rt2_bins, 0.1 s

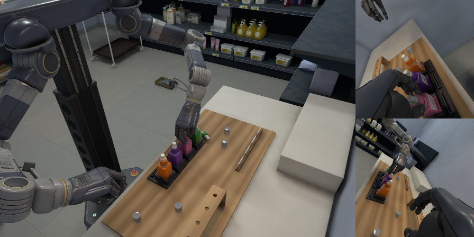R 465 -347 231, 12 32 -94, 32 88 34, 36, tips 15 22 124, 24 72 125, 6 72 125, -10 40 66, -22 40 59. L 445 39 116, -1 1 -100, -11 99 1, 17, tips 20 -30 124, 24 -62 125, 5 -63 125, -10 -40 60, -21 -39 54. Base. Camera 859 -578 803, -45 63 -63, 84 55 -5

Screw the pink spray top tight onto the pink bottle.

0 128 128 128 128 128 128 161 128 128 128 128 128 128 128 128 128 128 128 128 128 128 128 128 128 128 127 130 107 254 128 126 127 128 129 128 128 130 127 128 127 127 128 128 128 128 128 128
